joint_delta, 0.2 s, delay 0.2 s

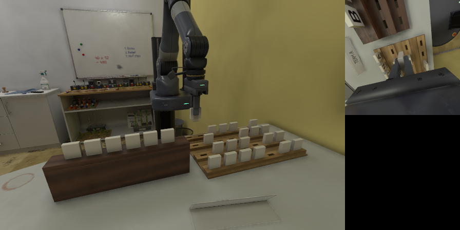R joints -4 37 95 1 49 -91, 484 35 180, -1 1 -100, -100 -9 1, 12. Torso joints 534. Base. Camera 1018 -149 359, -93 17 -32, 19 98 -3

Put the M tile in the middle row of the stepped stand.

R606537427495536397488
